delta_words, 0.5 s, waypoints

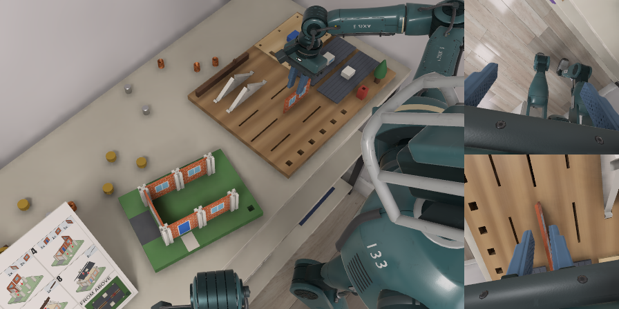R 174 1010 864, -12 98 -12, -71 0 70, 21. L -20 853 188, 0 100 0, 18 0 98, 110. Base. Camera 1114, 0 84 54, 100 0 0

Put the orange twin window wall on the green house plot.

R left 1 down 40 B500500500
